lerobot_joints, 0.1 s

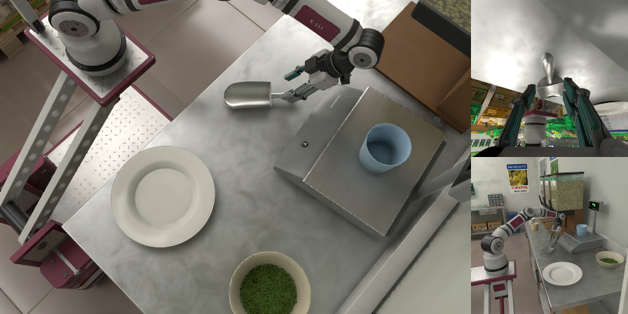R joints 45 65 -35 52 20 104 158, 526 -488 78, -37 45 -81, -78 -63 0, 50. Torso joints 430. Camera 33 -741 1115, 23 21 -95, 68 -73 0
{"j1.pos": 45.2, "j2.pos": 65.2, "j3.pos": -35.4, "j4.pos": 52.4, "j5.pos": 20.1, "j6.pos": 103.7, "j7.pos": 157.5, "grip.pos": 42, "t1.pos": 429.6}

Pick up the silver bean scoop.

{"j1.pos": 44.1, "j2.pos": 65.1, "j3.pos": -35.4, "j4.pos": 56.6, "j5.pos": 20.5, "j6.pos": 100.2, "j7.pos": 157.4, "grip.pos": 38, "t1.pos": 429.5}
